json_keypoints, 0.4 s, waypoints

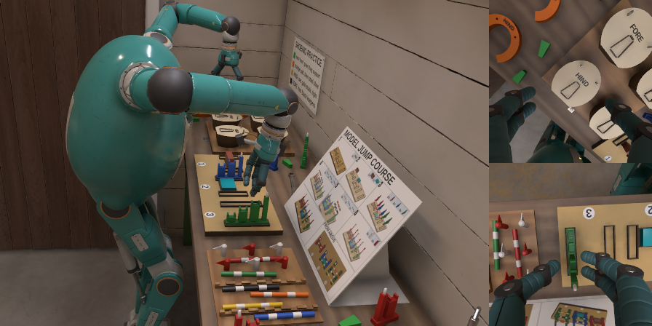R 292 -406 141, -21 4 -98, 1 100 4, 27, tips 0 -23 146, 12 22 147, -12 22 147. L 314 334 189, 1 0 -100, 70 -71 1, 94, tips 0 56 146, 12 -55 147, -12 -55 147. Base. Camera 62 -1410 685, 18 89 -42, 98 -16 9
{"right": {"points": [318.0, -410.3, 257.8, 292.2, -429.6, 139.8, 292.5, -382.2, 141.5], "thumb": [0.0, -22.8, 145.5], "index": [11.5, 21.8, 146.9], "middle": [-11.5, 21.7, 146.8]}, "left": {"points": [312.6, 333.9, 308.7, 353.7, 293.2, 189.2, 273.7, 373.9, 188.2], "thumb": [0.0, 55.7, 145.6], "index": [11.5, -54.6, 146.9], "middle": [-11.5, -55.5, 146.8]}, "base": [0.0, 0.0, 0.000]}

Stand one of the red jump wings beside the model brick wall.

{"right": {"points": [318.7, -412.3, 256.6, 292.9, -431.5, 138.6, 293.1, -383.8, 140.4], "thumb": [0.0, -22.9, 145.5], "index": [11.5, 21.9, 146.8], "middle": [-11.5, 21.9, 146.8]}, "left": {"points": [312.6, 331.8, 309.3, 353.8, 291.3, 189.7, 273.6, 372.1, 188.9], "thumb": [0.0, 55.9, 145.6], "index": [11.5, -54.3, 146.5], "middle": [-11.5, -55.1, 146.8]}, "base": [1.0, -45.7, 0.000]}
